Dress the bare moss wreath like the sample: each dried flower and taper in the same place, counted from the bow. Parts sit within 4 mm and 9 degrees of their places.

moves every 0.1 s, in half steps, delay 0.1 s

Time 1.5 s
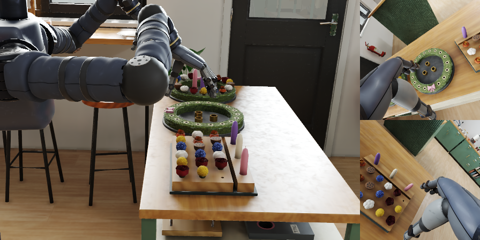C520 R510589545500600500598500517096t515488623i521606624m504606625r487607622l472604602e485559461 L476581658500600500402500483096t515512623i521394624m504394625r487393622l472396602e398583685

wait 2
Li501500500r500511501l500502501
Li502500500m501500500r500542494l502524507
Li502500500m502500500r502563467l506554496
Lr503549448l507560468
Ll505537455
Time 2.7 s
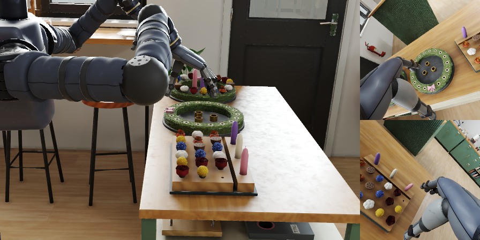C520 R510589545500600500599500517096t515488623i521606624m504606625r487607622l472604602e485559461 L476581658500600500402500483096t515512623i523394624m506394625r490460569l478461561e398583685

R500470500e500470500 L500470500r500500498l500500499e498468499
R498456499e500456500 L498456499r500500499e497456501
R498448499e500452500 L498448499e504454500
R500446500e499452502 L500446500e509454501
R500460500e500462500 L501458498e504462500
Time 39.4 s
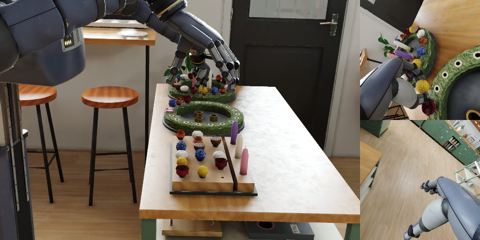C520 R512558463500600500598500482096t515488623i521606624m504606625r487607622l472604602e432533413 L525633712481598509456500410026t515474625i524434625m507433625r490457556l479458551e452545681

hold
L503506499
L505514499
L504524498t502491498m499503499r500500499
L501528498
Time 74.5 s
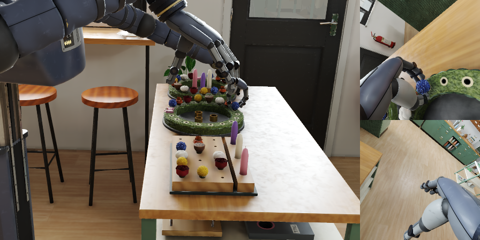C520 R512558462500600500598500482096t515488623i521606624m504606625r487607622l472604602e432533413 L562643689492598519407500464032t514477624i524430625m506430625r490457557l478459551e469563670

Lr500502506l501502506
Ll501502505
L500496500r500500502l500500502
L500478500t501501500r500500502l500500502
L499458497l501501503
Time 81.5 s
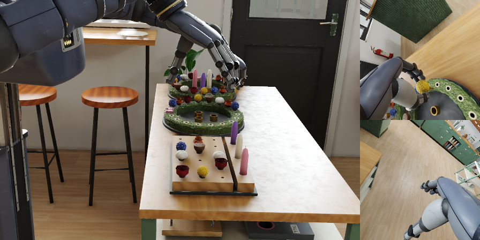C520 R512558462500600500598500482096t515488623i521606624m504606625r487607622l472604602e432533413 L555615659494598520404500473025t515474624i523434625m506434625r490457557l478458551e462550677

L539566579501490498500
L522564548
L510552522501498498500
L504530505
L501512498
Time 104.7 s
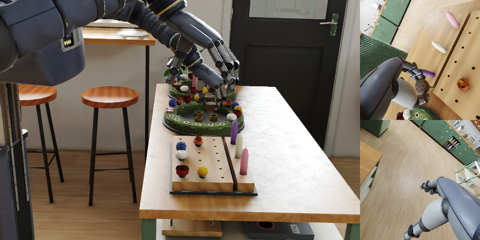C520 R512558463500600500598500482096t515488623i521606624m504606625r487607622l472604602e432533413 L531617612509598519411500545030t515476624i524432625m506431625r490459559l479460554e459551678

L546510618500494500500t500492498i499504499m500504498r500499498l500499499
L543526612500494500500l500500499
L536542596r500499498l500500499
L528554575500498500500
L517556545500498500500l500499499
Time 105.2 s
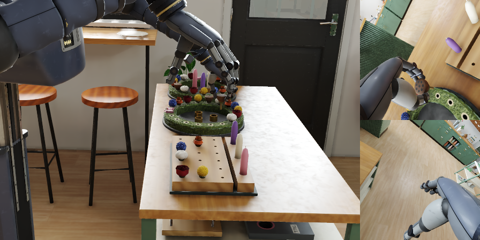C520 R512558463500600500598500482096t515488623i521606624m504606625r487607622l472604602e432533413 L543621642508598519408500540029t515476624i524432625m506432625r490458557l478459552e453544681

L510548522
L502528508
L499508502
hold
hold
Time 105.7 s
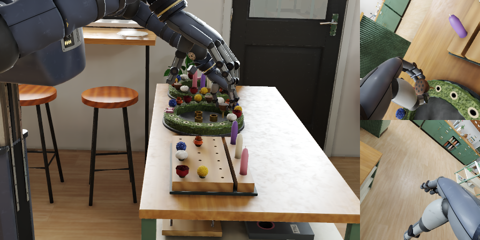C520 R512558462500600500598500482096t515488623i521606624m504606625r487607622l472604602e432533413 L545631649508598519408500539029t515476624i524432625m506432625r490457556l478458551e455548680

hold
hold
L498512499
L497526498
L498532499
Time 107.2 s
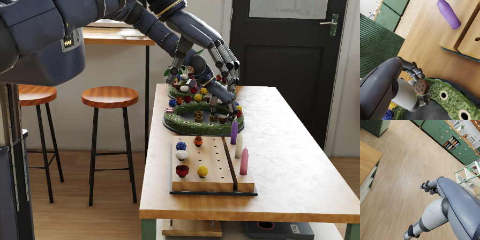C520 R512558462500600500598500482096t515488623i521606624m504606625r487607622l472604602e432533413 L545643649508598519408500539038t515480624i524428625m507427625r490457557l478458551e458553678

Lm500496500l500502505
Li500498500r500501503l500501503
L500496500r500500502
L500478500r500500502l501500502
L499458497
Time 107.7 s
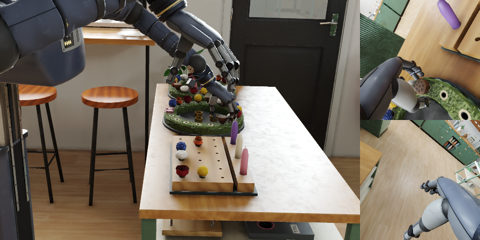C520 R512558462500600500598500482096t515488623i521606624m504606625r487607622l472604602e432533413 L545643649508598519408500539047t515484624i524422625m507422625r490460563l478460556e458553678

L491438483500498500500r500500502
L484424465500494500500l500500502
L468426437500490500500
L457436412500484500500
L448456392500478500500
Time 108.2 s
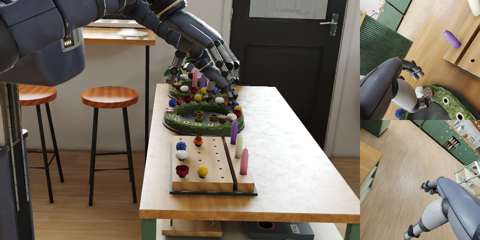C520 R512558463500600500598500482096t515488623i521606624m504606625r487607622l472604602e432533413 L540625639507598520406500534048t515484624i524422625m507422625r490460566l479460559e454546681

L445474381500472500500
L444496378500472500500
L447514382499474502500e561578452
L451538399499478502500e556582445
L461552421500484500500e543578444
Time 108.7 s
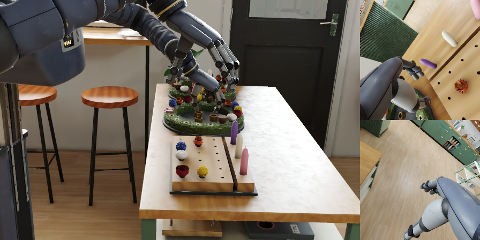C520 R512558462500600500598500482096t515488623i521606624m504606625r487607622l472604602e432533413 L526622608503598520401500511048t515484624i524422625m507422625r490460566l479460559e463558674

L474558450502490501500e525560459
L487552476
L493532491
hold
hold
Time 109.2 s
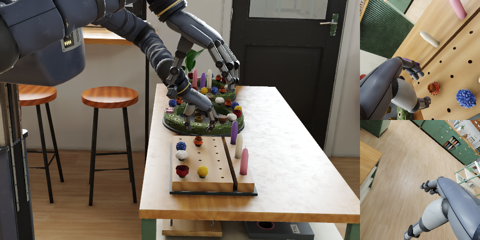C520 R512558463500600500598500482096t515488623i521606624m504606625r487607622l472604602e432533413 L520634598501598521400500505048t515484624i524422625m507422625r490460566l479460559e469572665

hold
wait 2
L500516500
L500534500
L498544499
L499542502t500496500i500504500m500504500
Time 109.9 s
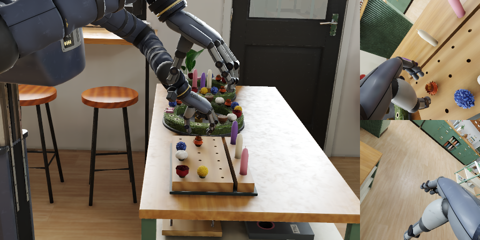C520 R512558462500600500598500482096t515488623i521606624m504606625r487607622l472604602e432533413 L521638598501598521400500505048t515484624i524422625m507422625r490460566l479460559e469573664

L500532500t500495500i500505500m500505500
L500520500t500495500i500505500m500505500
L500508500t500496500i500505500m500505500
L500502500t500496500i500505500m500505500
Lt500496500i500505500m500505500
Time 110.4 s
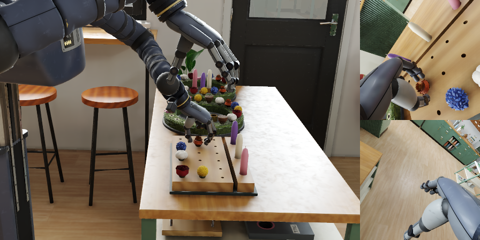C520 R512558462500600500598500482096t515488623i521606624m504606625r487607622l472604602e432533413 L521645598501598521400500505036t515479624i524428625m506428625r490460566l479460559e468576663

Lt500499500i500501500m500501500
Lt500495499i499502499m500501499r500500499
Lt501491498i499504499m500503499r500500497l500500497
L500498500l501500497
L500482500t501491498i500505499m500505499r500500497
L499464502r500500497l501499498
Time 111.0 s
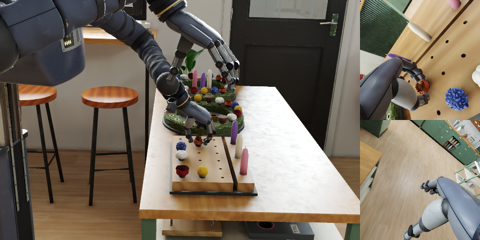C520 R512558462500600500598500482096t515488623i521606624m504606625r487607622l472604602e432533413 L521645598501598521400500505032t515477624i524430625m507430625r490460563l479460557e468576663

L500448504t500492499i499506499l500500498
L503436511500502500500r500500497l500500498
L511426537500512500500i499505499l500500498
L518424564500522500500t501491498r500499497l500499498
L525436594499538502500
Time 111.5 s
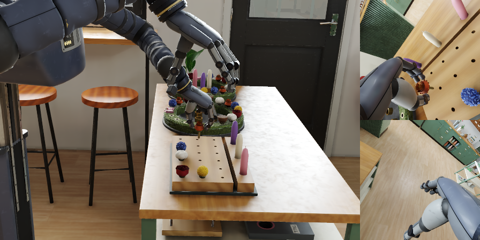C520 R512558462500600500598500482096t515488623i521606624m504606625r487607622l472604602e432533413 L522630602502598521400500509032t515478624i524431625m507431625r491460559l479460554e467568669

L530452613499550502500
L530474613500550500500r499499498l500499498
L527494602498546499500
L525510591498542499500
L525526583498534499500
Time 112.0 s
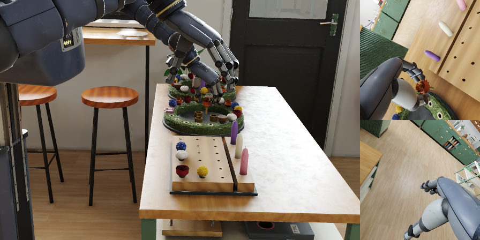C520 R512558463500600500598500482096t515488623i521606624m504606625r487607622l472604602e432533413 L529620629509598518412499547032t515478624i524431625m507431625r490458556l478458551e450541683

L522542573500526500500
L515550553501518498500
L509548531501510498500
L502532513
L499512502
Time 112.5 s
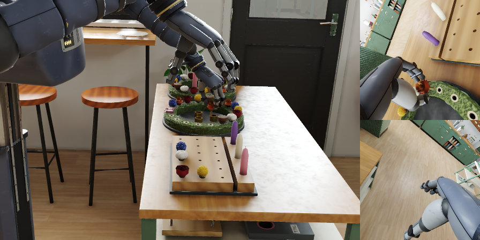C520 R512558463500600500598500482096t515488623i521606624m504606625r487607622l472604602e432533413 L534630645514598516424500565032t515478624i524431625m507431625r490458556l478458551e449541683

hold
hold
L501512498
L501524498
L500532500
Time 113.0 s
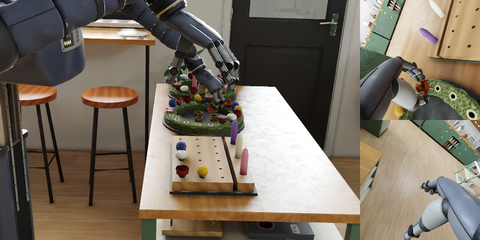C520 R512558462500600500598500482096t515488623i521606624m504606625r487607622l472604602e432533413 L534633646514598516424500565032t515478624i524431625m507431625r490458556l478458551e450542682

L500530500
L500532500
L500534500t500493499i500503499m500503499r500499500
L499528502t500498500i500501500m500501500
L499518502t500501500i500499500m500499500r500501500
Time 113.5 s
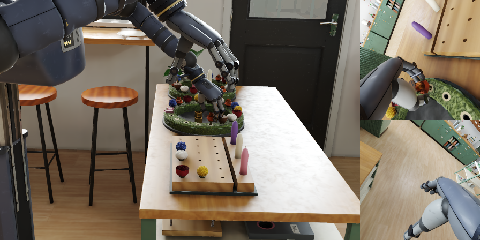C520 R512558462500600500598500482096t515488623i521606624m504606625r487607622l472604602e432533413 L534642645514598516424500565032t515478624i524431625m507431625r490458556l478458551e452547681

Lt500502500i500498500m500498500r500501500
Lt500503500i500497500m500497500
Lt500504500i500496500m500496500
L500500500t500505500i500493500m500493500r500501502l500501504
Lr500501506l500501503
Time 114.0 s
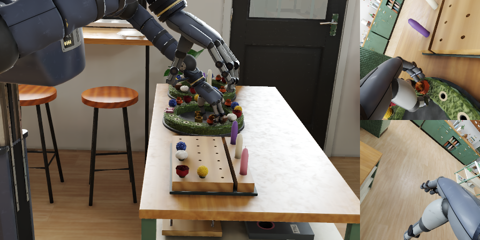C520 R512558462500600500598500482096t515488623i521606624m504606625r487607622l472604602e432533413 L534644646514598516424500565039t515481624i524427625m507427625r490459556l478458551e453548681

Lr500501505l501502506
L500496500l500501503
L498480499r500500502l500500503
L499462497r500500502l500500502
L498444487r500500502
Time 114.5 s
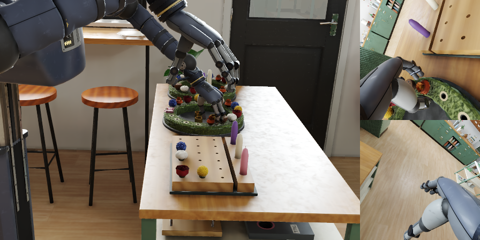C520 R512558463500600500598500482096t515488623i521606624m504606625r487607622l472604602e432533413 L534642646514598516424500565049t515485624i524422625m507422625r490460562l478460557e452547681

L497430470r500500502
L493426442r500500502l501500501
L488430414t500497500i500503500m500503500r500500502l501501501
L486442394499498502500t500495500r500500501
L485456384t500497500r500500501
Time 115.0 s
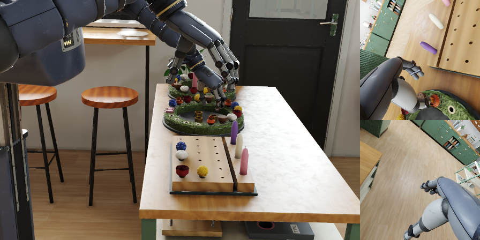C520 R512558463500600500598500482096t515488623i521606624m504606625r487607622l472604602e432533413 L532625634514598516424500565048t515485624i524422625m507422625r490460565l479461559e450541683

L485472377500496500500t500496500i499502500m500502500e546540481
L484480374t500501500i499500500m499500500e556554473
L484484374498496499500t500501500e564566459
L481490375i500499500m500499500e569572446
L482492373500496500500e578574432
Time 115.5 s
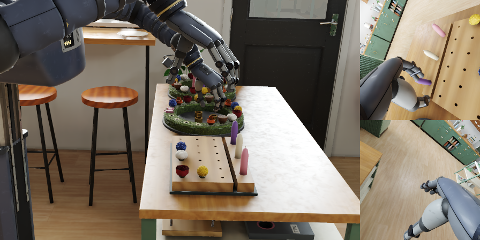C520 R512558463500600500598500482096t515488623i521606624m504606625r487607622l472604602e432533413 L528617601513598516422500563042t515482624i523425625m506425625r490460566l479461559e462554676

L482496373
L484502374500498500500
L484510374500496500500
L483522376
L483534383500498500500e543554388
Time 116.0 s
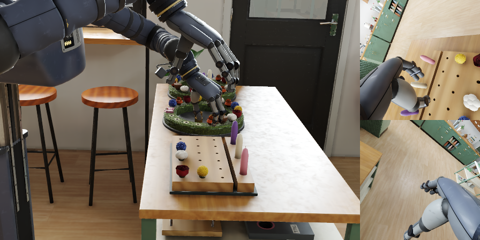C520 R512558462500600500598500482096t515488623i521606624m504606625r487607622l472604602e432533413 L524617567513598516420500560043t515482624i523424625m506424625r490460566l479461559e482574653

L485550400
L488560423
L491560453
L496548479
L499528495
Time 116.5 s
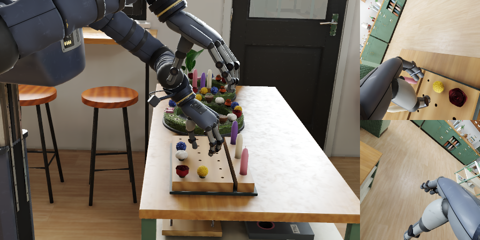C520 R512558462500600500598500482096t515488623i521606624m504606625r487607622l472604602e432533413 L521630543512598517419500559043t515482624i523424625m506424625r490460566l479461559e488587630

hold
hold
hold
L500516500500498500500
L502534501
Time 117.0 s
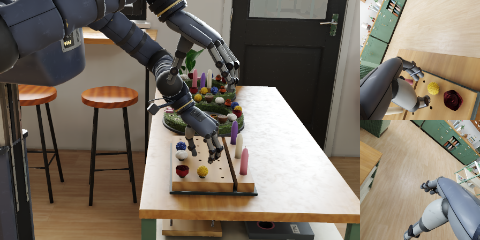C520 R512558462500600500598500482096t515488623i521606624m504606625r487607622l472604602e432533413 L521634542512598516419500559043t515482624i523424625m506424625r490460566l479461559e487588630

L501544503
L499542502t500496500i500504500m500505500e493508500
L500532500t500495500i500505500
L501520498t500495500i500505500m500505500
Lt500496500i500505500m500505500
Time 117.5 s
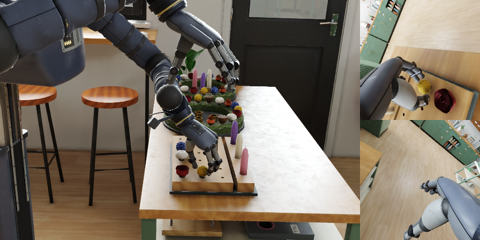C520 R512558462500600500598500482096t515488623i521606624m504606625r487607622l472604602e432533413 L521644542512598517419500559035t515478624i523428625m506429625r490460566l479461559e484591629

Lt500496500i500505500m500505500
Lt500496500i500505500m500505500
Lt500501500i500505500m500506500
Lt500497499i500502499m500502499
Lt501491498i500502499m500502498r500499498l500499498
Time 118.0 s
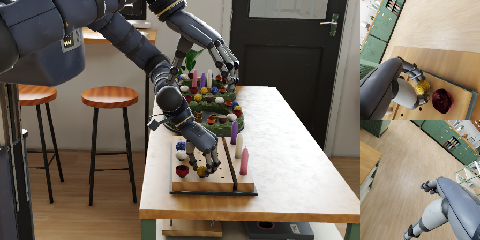C520 R512558462500600500598500482096t515488623i521606624m504606625r487607622l472604602e432533413 L521644542512598517419500559028t515477625i523434626m506435626r490460566l479461559e484591629

L499498502t501488497i500502499r500500497l501500497
L499484502t501490498i500504499m500503499r500500497l501500497
L500468500m500505499r500500497l501500497
L501454503i499505499r500500497
L500444507500498500500r500500497l500500498
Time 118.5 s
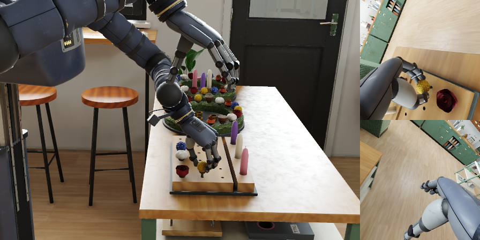C520 R512558462500600500598500482096t515488623i521606624m504606625r487607622l472604602e432533413 L521640542512598517419500559026t515474624i524433625m507434625r490460562l480461555e485590629

L501432529500492500500r500500497l500500498
L501426554500482500500e509470536
L502430583500470500500r500499497l500499498
L503440604502458501500
L505456617502448501500
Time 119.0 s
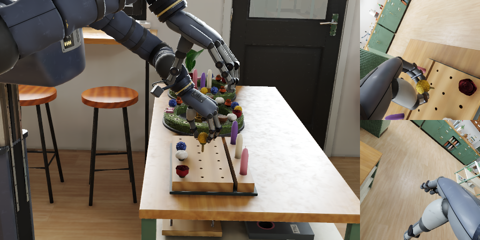C520 R512558462500600500598500482096t515488623i521606624m504606625r487607622l472604602e432533413 L521622556510598518410501544026t515474624i524433625m507434625r491460558l479460552e486584637

L504468619502442501500r499499499l500499499
L505478617500440500500e473478554
L505486612500440500500e472476551
L504490610502438501500t500492498r500498499l500499499e473480545
L504494610502438501500
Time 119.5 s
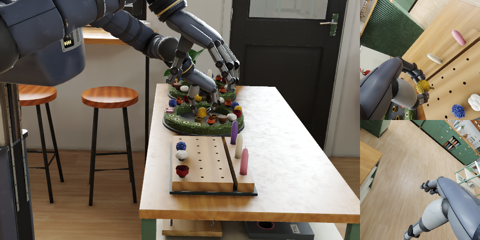C520 R512558462500600500598500482096t515488623i521606624m504606625r487607622l472604602e432533413 L522614587499598520400501492026t515474624i524433625m507434625r490458557l478459551e479578653

L504496610502440501500
L504500610502440501500
L504504614502440501500
L504508619500440500500
L505520621500442500500e463466543
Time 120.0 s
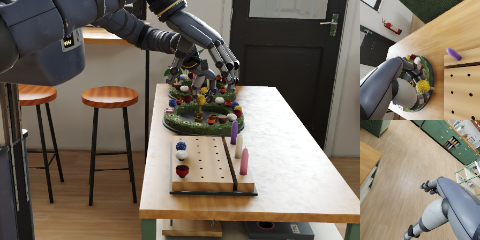C520 R512558462500600500598500482096t515488623i521606624m504606625r487607622l472604602e432533413 L522614617487598516420500440026t515475624i524434625m507434625r490457556l478458550e470573664

L504534619502448501500
L503550604502460501500
L502560583500470500500
L500558551501482498500
L500548523501492498500
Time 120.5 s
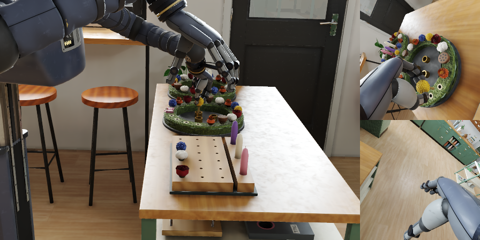C520 R512558463500600500598500482096t515488623i521606624m504606625r487607622l472604602e432533413 L523626645482598510450499413026t515475624i524434625m507434625r490457556l478458550e461567672

L500528507
hold
hold
hold
L500512500
L502524501
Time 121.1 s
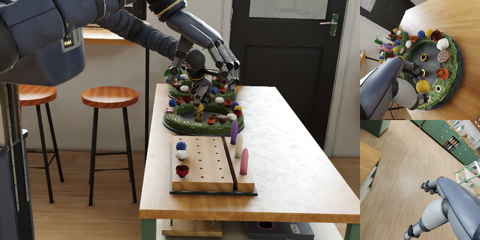C520 R512558462500600500598500482096t515488623i521606624m504606625r487607622l472604602e432533413 L523631646482598510451500413026t515475624i524434625m507434625r490457556l478458550e460568672

L503530499
L501530498
L500534500
L500534500t500494499i500503499m500503499
L498526499t500498500i500501500m500501500
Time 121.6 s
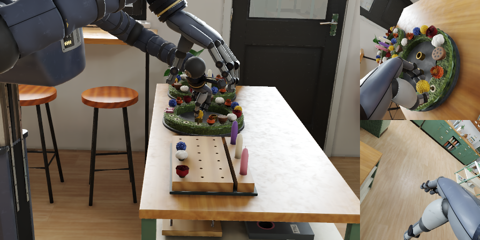C520 R512558462500600500598500482096t515488623i521606624m504606625r487607622l472604602e432533413 L523639646482598510451500413026t515475624i524434625m507434625r490457556l478458550e459572670

L498516499t500501500i500499500m500499500
L500508500t500502500i500498500m500498500
Lt500503500i500496500m500497500
Lt500504500i500495500m500496500
Lt500505500i500493500m500492500r500502504l500502504
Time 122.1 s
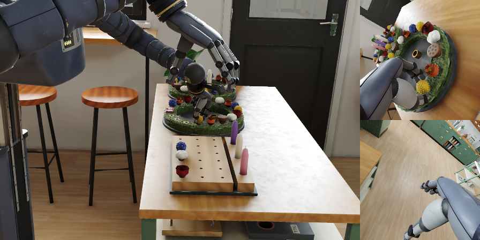C520 R512558462500600500598500482096t515488623i521606624m504606625r487607622l472604602e432533413 L523643646482598510451500413031t515477624i524431625m507432626r490457556l478458550e459574669

Lt500503500r500501504l500501503
Lr500502506l501502505
L500496500r500500504
L500482500r500500503l500500502
L499464497r500500502l500500502
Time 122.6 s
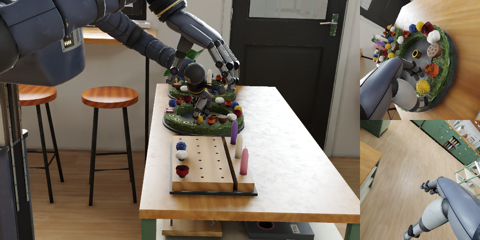C520 R512558462500600500598500482096t515488623i521606624m504606625r487607622l472604602e432533413 L523643646482598510451500413042t515481624i524424625m507424626r490459562l479461556e459574669

L497446489500504500500r500500502e506474510
L495434474500510500500r500500502l500500502
L490430447500522500500l500500502
L484436421500536500500t500501500i500499500r500501501
L481450407500548500500r500501501
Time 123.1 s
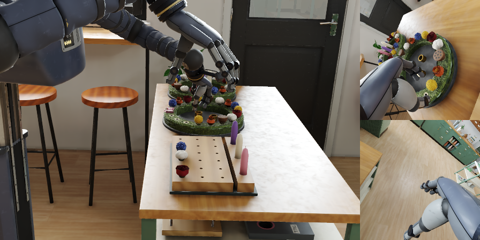C520 R512558463500600500598500482096t515488623i521606624m504606625r487607622l472604602e432533413 L522629640483598511444500417043t515482624i524424625m507424626r490459565l478460559e460569672

L479466402501554503500
L480480404501556503500t500501500
L480490409500558500500
L477496410498558499500e515512486
L474502407497556501500e517514482
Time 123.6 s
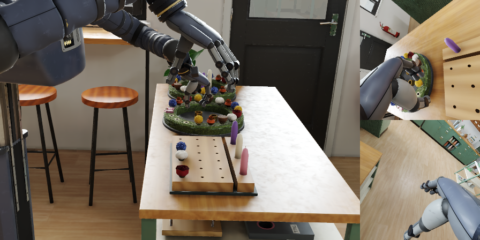C520 R512558462500600500598500482096t515488623i521606624m504606625r487607622l472604602e432533413 L517620615490598519411500454044t515483624i524423625m507424626r490460566l478461559e465572668

L472510406500556500500
L467522406500556500500
L465538414498546499500
L468548429497534501500
L477550456499520502500
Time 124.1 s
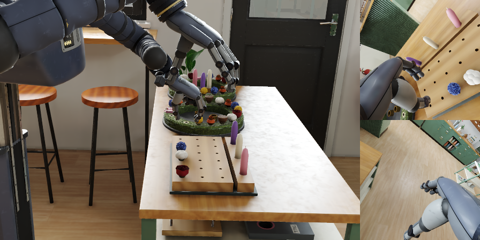C520 R512558462500600500598500482096t515488623i521606624m504606625r487607622l472604602e432533413 L510624590501598521400500503044t515483624i524423625m507424626r490460566l478461559e468579661

L487544478500510500500
L494526494
hold
hold
L500500500
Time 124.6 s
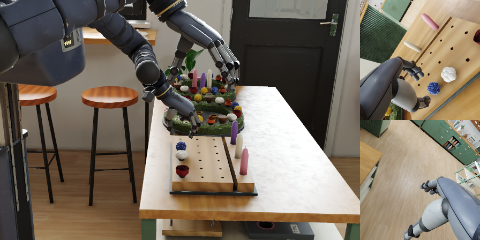C520 R512558462500600500598500482096t515488623i521606624m504606625r487607622l472604602e432533413 L506633584503598521401500513044t515483624i524423625m507424626r490460566l478461559e467584657

L500502500
L500516500
L500532500
L498542499e497506498
L497544501t500496500i500504500m500505500
